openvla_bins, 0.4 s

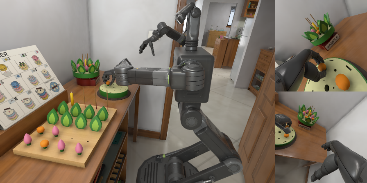R 73 -304 1360, -6 91 40, -87 -24 43, 96, tips 15 -12 123, 21 106 124, 4 106 125, -13 107 122, -28 104 102. L -220 -66 1287, -27 84 48, 88 41 -23, 22, tips 15 -27 124, 24 -64 125, 6 -65 126, -10 -43 56, -22 -42 51. Base. Camera 536, 5 -91 -40

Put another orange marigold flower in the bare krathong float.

128 128 128 128 128 128 255 128 128 128 128 128 128 128 128 128 128 128 128 128 128 128 128 127 127 128 128 128 66 128 140 131 129 122 129 128 121 130 128 128 128 128 128 128 128 128 128
